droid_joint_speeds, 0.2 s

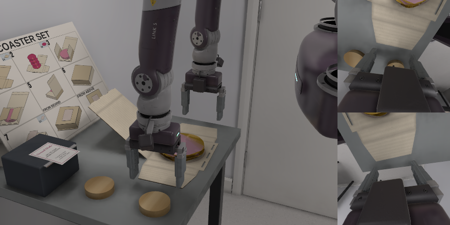R joints 11 49 27 100 11 5 -107, 391 -250 886, -1 2 -100, 100 -8 -1, 94. L joints -15 48 32 91 7 10 -82, 407 94 884, -1 -2 -100, -100 0 1, 94. Torso joints 847. Base. Camera 165 723 1340, 29 -86 -42, -95 -32 0

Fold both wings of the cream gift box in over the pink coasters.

[0.01, -0.02, 0.01, 0.01, 0.01, 0.00, -0.01, 0.00, 0.02, 0.02, 0.01, -0.01, 0.00, -0.01, -0.02, 0.00, 0.000, 0.000, 0.000, 0.00]
